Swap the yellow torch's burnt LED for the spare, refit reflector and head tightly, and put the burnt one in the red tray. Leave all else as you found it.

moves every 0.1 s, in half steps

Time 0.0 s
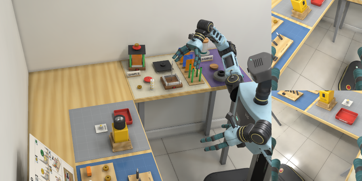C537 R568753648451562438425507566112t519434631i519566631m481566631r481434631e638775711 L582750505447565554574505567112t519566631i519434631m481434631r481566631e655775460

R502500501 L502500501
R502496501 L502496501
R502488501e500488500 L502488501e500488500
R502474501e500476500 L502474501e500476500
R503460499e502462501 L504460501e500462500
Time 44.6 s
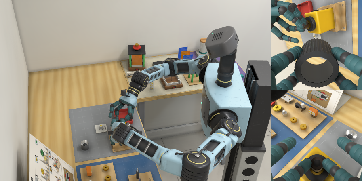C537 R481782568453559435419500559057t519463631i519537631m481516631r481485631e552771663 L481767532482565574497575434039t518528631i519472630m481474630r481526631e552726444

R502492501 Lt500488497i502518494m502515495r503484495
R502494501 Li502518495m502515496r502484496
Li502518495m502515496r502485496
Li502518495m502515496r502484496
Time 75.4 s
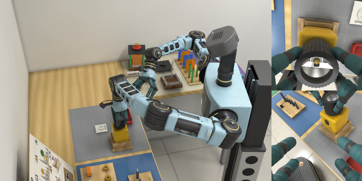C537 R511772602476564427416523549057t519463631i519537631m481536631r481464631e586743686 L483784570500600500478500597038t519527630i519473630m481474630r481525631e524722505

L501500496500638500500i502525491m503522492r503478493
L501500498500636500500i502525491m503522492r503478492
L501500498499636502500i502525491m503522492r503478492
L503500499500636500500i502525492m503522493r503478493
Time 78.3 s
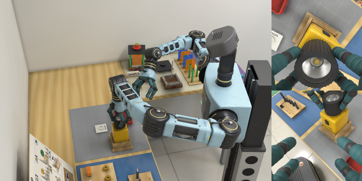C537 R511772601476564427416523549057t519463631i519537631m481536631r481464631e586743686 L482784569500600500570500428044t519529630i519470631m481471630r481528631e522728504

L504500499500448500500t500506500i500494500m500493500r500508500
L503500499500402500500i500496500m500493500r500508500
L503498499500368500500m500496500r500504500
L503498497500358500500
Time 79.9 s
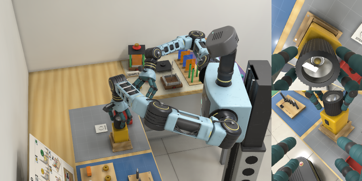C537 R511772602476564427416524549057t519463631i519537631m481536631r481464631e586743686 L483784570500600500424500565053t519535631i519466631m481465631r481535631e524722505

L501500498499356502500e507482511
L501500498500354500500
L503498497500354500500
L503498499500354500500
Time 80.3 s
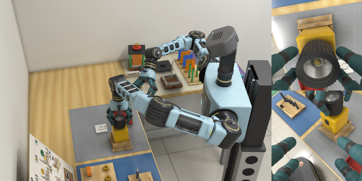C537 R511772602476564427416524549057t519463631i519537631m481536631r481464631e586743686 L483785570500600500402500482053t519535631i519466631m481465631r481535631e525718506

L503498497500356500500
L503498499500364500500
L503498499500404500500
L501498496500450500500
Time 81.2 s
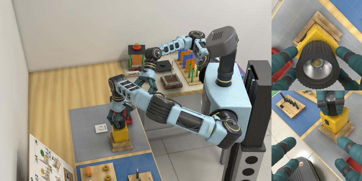C537 R511772601476564427416524549057t519463631i519537631m481536631r481464631e586743686 L483784570500600500441500419051t519534631i519466631m481466631r481534631e526716508

L503498499500502500500t500495499m500505499r500495500
L503498497500504500500t500495500i500505500m500505500r500495500
L503498497500512500500t500499500i500501500m500501500r500499500
L503498499500552500500t500487497i500520494m500519495r500480495
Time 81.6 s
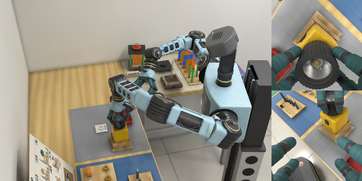C537 R511772601476564427416524549057t519463631i519537631m481536631r481464631e586743686 L483784569500600500439500421041t519529631i519471631m481471631r481531631e526716508

L503498499500598500500t500476491i500536484m500536485r500463485e496510499
L503498499500630500500t500472488i500540479m500541479r500457479
L503498499500642500500t499476491i500534484m500535484r500463483
L504498499500644500500t499481493i500530487m500531487r500468487
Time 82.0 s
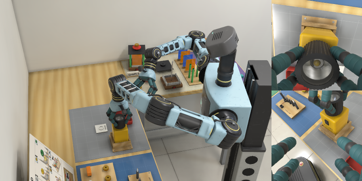C537 R511772601476564427416524549057t519463631i519537631m481536631r481464631e586743686 L482785570500600500403500476034t520525630i519475630m481474630r481527631e525718507

L504498499500646500500t499483495i500527490m500527490r500472490
L504498499500646500500t499484495i500524491m500525491r500474491
L504498499500646500500t499485496i500523492m500524492r500475492
L504498499500646500500t499486496i500522492m500523492r500476492
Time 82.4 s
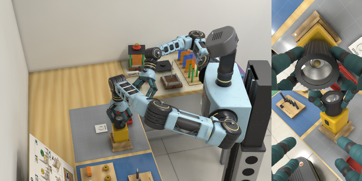C537 R511772601476564427416524549057t519463631i519537631m481536631r481464631e586743686 L482785569500600500414500551035t519526630i519475630m481474631r481528631e524721506

L504498499502646501500
L504498499500646500500m500523492r500477492e496512499
L503498499500646500500i500522493
L504498499500646500500t499487497
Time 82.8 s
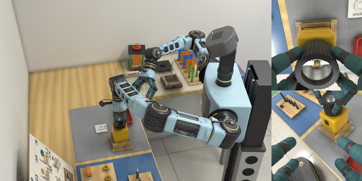C537 R511772602476564427416524549057t519463631i519537631m481536631r481464631e586743686 L482785570500600499496501600035t519526630i519475630m481473631r481528631e523723505

L504498499501646498500
L504498499501646498500
L503500499501646498500
L505498497503646499500i500521493m500522493r500478493
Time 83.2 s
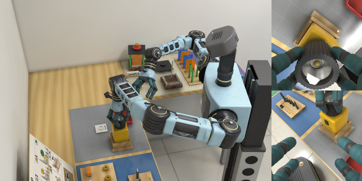C537 R511772602476564427416524549057t519463631i519537631m481536631r481464631e586743686 L482785570500600499575500566035t519526630i519475630m481473631r481528631e523726504

L505498497500646500500
L505498497500646500500
L503498497500646500500t499488496i500520493m500521493e499506502
L503498497501646498500t499488497i501520494r501479494
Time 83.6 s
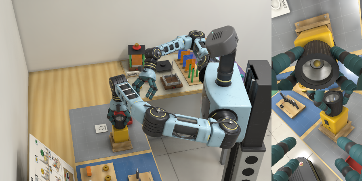C537 R511772602476564427416524549057t519463631i519537631m481536631r481464631e586743686 L482785570499600500599501484035t519526630i519475630m481473631r481528631e522728504

L503498497501638498500i501519494
L505498497501596498500i501520493r501479493
L503498497500548500500
hold
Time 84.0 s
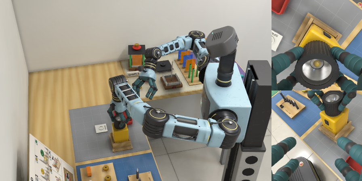C537 R511772602476564427416524549057t519463631i519537631m481536631r481464631e586743686 L482785570500600500570500428035t519526630i519475630m481473631r481528631e522729503

hold
L503498497500500500500
Lt500491498i500515496m500516496r500484496
Lt500497499i500505499m500506499r500494499
L503498499500498500500t500501500i500499500m500499500r500501500
Lt500503500i500497500m500497500r500503500
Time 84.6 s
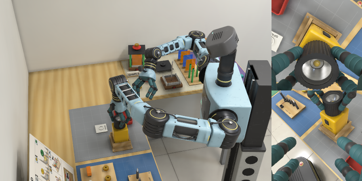C537 R511772602476564427416524549057t519463631i519537631m481536631r481464631e586743686 L482785570500600500569500428039t519527630i519473631m481471631r481529631e522729503

L503498499500488500500t500505500i500496500m500495500r500505500
L503498497500448500500t499507500i500492500m500494500r500507500
L503498497500402500500m500495500
L503498497500370500500i500496500m500497500r500502500
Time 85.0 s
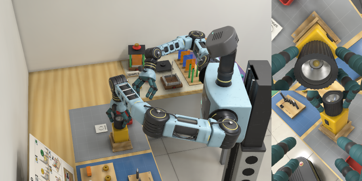C537 R511772602476564427416524549057t519463631i519537631m481536631r481464631e586743686 L483785570500600500590500457052t518534630i519466631m481466631r481535631e522729504

L503500499500358500500m500499500
L503500499500354500500e503488505
L503500499500354500500
L501498496499354502500
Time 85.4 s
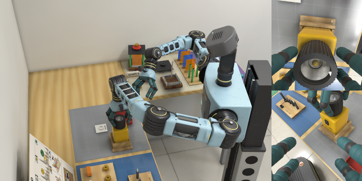C537 R511772602476564427416524549057t519463631i519537631m481536631r481464631e586743686 L483785570500600500590500543053t518535630i519466631m481465631r481535631e522727504

L501498496499354502500
L503498497499354502500
L503498499502356501500
L503498499502356501500e505484506
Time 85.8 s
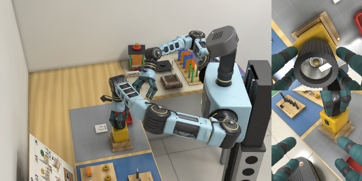C537 R511772602476564427416524549057t519463631i519537631m481536631r481464631e586743686 L483785570500600500524500597053t518535630i519466631m481465631r481535631e523725504

L503498499500354500500
L503498497500354500500
L503498499500354500500
L501498496500356500500
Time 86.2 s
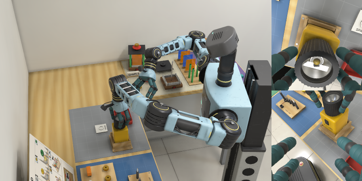C537 R511772602476564427416523549057t519463631i519537631m481536631r481464631e586743686 L483785570500600500440500580053t518535630i519466631m481465631r481535631e524722505

L501500496500354500500
L501498498500354500500
L503500499500354500500
L503498499500356500500e506480513
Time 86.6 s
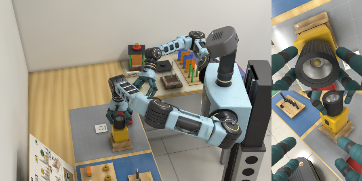C537 R511772602476564427416524549057t519463631i519537631m481536631r481464631e586743686 L483785570500600500400500504053t518535630i519466631m481465631r481535631e524720506

L503498497500364500500
L503498497500404500500
L503498499500450500500
hold
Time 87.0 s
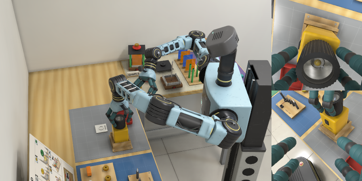C537 R511772602476564427416524549057t519463631i519537631m481536631r481464631e586743686 L483785570500600500412500453053t518535630i519466631m481465631r481535631e525717507

hold
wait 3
L502500494
hold
L502500494
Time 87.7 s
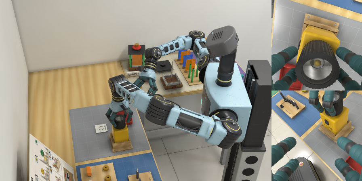C537 R511772602476564427416524549057t519463631i519537631m481536631r481464631e586743686 L483785569500600500412500453053t518535630i519466631m481465631r481535631e525717507

hold
L503498497
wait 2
Lt500495500i500505500m500505500r500495500
L503500499500502500500
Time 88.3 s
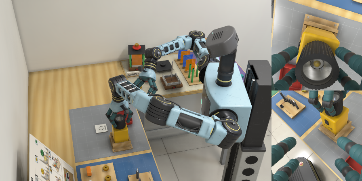C537 R511772602476564427416524549057t519463631i519537631m481536631r481464631e586743686 L483785569500600500412500453049t518532630i519467631m481467631r481533631e525717506

Lm500505500r500495500
L503498499500512500500t500496500i500505500m500505500r500495500
L503498497500552500500t500496500i500505500m500505500r500499500
L503498497500598500500t500496500i500508499m500508499r500492499
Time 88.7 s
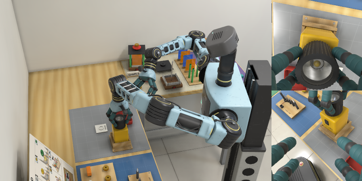C537 R511772602476564427416524549057t519463631i519537631m481536631r481464631e586743686 L483785569500600500405500469040t518528631i519473631m481471631r481531631e525717506

L503500499500630500500t500484496i500526492m500527491r500471491
L503500499500642500500t500472489i500540480m500542479r500456479
L503500499500646500500t500472488m500542478r500456477
L504498499502646501500t500477491i500533484m500536483r500462483
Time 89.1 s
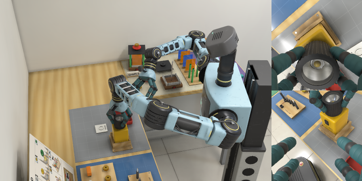C537 R511772601476564427416524549057t519463631i519537631m481536631r481464631e586743686 L482785569500600500414501551033t520525630i519476630m481474631r481528631e524721505

L504498499502646501500t499481494i500529487m500532486r500466486
L504498499502646501500t499484495i500526489m500529488r500469488
L504498499500646500500t499485496i500524491m500527490r500471490
L505498497500646500500t499486496i500523491m500526490r500473490e498510499
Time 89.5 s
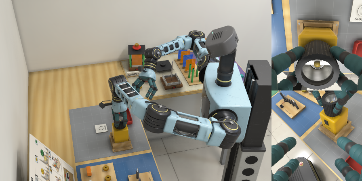C537 R511772602476564427416524549057t519463631i519537631m481536631r481464631e586743686 L482785569500600500485500599034t520526630i519476630m481474631r481529631e523724504

L505500497500646500500i500522492m500525491r500473491
L505500497502646501500t499487496r500474491
L505500497501646498500i500521492m500524491
L506500495501646498500
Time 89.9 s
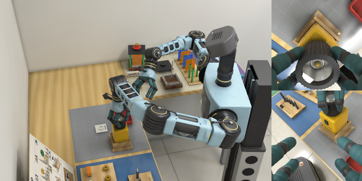C537 R511772602476564427416524549057t519463631i519537631m481536631r481464631e586743686 L482785569500600500567500574034t520526630i519476630m481474631r481529631e523725504

L506500495501646498500i501521493m501524492
L504500495500644500500
L504500495501644498500
L504500495501646498500
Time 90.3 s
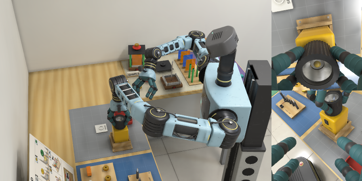C537 R511772602476564427416524549057t519463631i519537631m481536631r481464631e586743686 L482785569500600500600500495034t520526630i519475630m481473631r481528631e522728503

L506500495501646498500i501522492m501525491r501474491e500504500
L506500495500638500500
L504498495500596500500
L503498497498550499500
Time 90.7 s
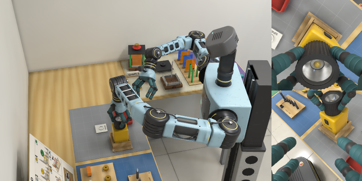C537 R511772602476564427416524549057t519463631i519537631m481536631r481464631e586743686 L483785569499600501571501430034t520526630i519475630m481473631r481528631e522729503

hold
Li501522492m501525491r501473491
Li501522492m501525491r501473491
L504498495t499490498i501517495m501519494r501480494
Lt500497500i500506499m500507499r500493499
L504498495501496498500t500501500i500499500m500499500r500501500
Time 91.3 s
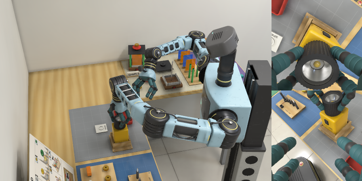C537 R511772602476564427416524549057t519463631i519537631m481536631r481464631e586743686 L483785569500600500568500427036t520526630i519474631m481472631r481529631e522729503

Lt500503500i500497500m500497500r500503500
L502500494500486500500t500505500i500496500m500496500r500505500
L501500496500448500500t499507500i500493500m500495500r500506500
L501500496500402500500t499505501i500492500m500495500r500503500
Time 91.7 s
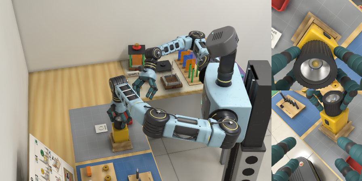C537 R511772602476564427416523549057t519463631i519537631m481536631r481464631e586743686 L483785569500600500580500440049t519532630i519468631m481467631r481534631e522729503

L501498498500370500500t499503501i500493500m500497500
L503498499500360500500i500498500m500499500
L503498499500358500500i500501500
L503498497500356500500
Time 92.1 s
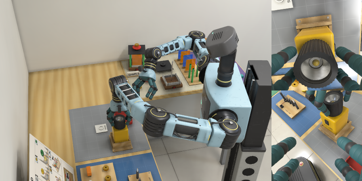C537 R511772602476564427416524549057t519463631i519537631m481536631r481464631e586743686 L483785569500600500600500509054t519534631i519464631m481465631r481534631e522728503

L503498497500356500500
L503498497500356500500
L503498499500356500500e502488507
L503500499499356502500
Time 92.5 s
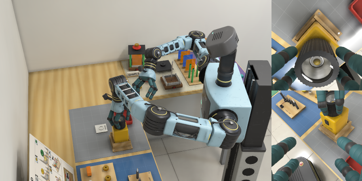C537 R511772601476564427416524549057t519463631i519537631m481536631r481464631e586743686 L483785569500600500557500582053t519534631i519465631m481465631r481534631e523726504

L503500499499356502500
L503498499500358500500
L501498496500358500500e504486508
L503498499500356500500
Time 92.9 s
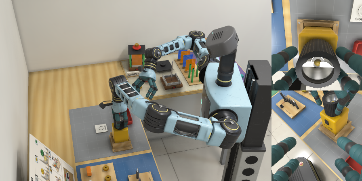C537 R511772602476564427416524549057t519463631i519537631m481536631r481464631e586743686 L483785569500600500463500593053t519534631i519465631m481465631r481534631e523724504

L501500498500356500500
L503498499500356500500
L503498497500356500500
L503498497500356500500
